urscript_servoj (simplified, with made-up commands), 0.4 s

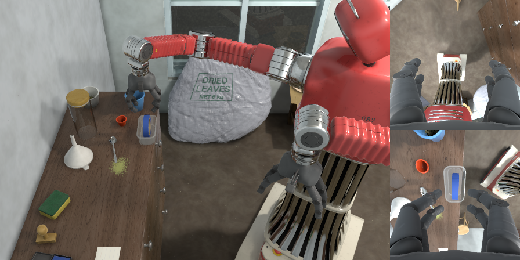R joints -42 72 73 102 -98 113 51, 301 -650 149, 0 0 -100, -54 84 0, 48, tips 19 -32 147, 18 32 147, -18 32 147, -18 -32 147. L joints 121 8 -90 80 -69 97 -16, 505 -44 265, 0 0 -100, 0 -100 0, 126, tips 18 74 147, 18 -74 147, -18 -74 147, -18 74 147. Torso joints 311. Camera 1113 30 1040, -62 -36 -70, -50 87 0
right: servoj([-0.7340, 1.2607, 1.2771, 1.7759, -1.7025, 1.9683, 0.8962])
right: rq_move(157)
right: set_thumb([0.019, -0.032, 0.147])
right: set_index([0.018, 0.032, 0.147])
right: set_middle([-0.018, 0.032, 0.147])
right: set_ring([-0.018, -0.032, 0.147])
left: servoj([2.1043, 0.1313, -1.5689, 1.3977, -1.2011, 1.6857, -0.2812])
left: rq_move(0)
left: set_thumb([0.018, 0.074, 0.147])
left: set_index([0.018, -0.074, 0.147])
left: set_middle([-0.018, -0.074, 0.147])
left: set_ring([-0.018, 0.074, 0.147])
set_torso([0.311])

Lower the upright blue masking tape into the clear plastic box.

right: servoj([-0.7541, 1.2829, 1.3241, 1.7617, -1.6838, 1.9959, 0.9002])
left: servoj([2.1065, 0.1310, -1.5676, 1.3974, -1.2001, 1.6871, -0.2808])
